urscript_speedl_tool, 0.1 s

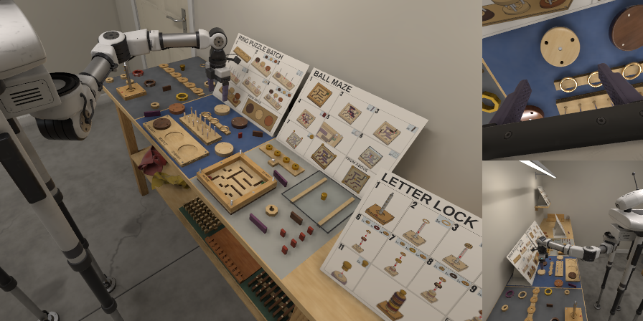R -74 599 1109, -1 100 -1, 61 -1 -79, 92. Base. Camera 696, 3 66 75, 100 -4 0

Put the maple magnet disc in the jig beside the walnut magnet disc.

speedl(in_tool([0.015, 0.000, 0.078, -0.04, -0.06, 0.06]), a=5)
rq_move(41)
set_base([0.000, 0.000, 0.00])
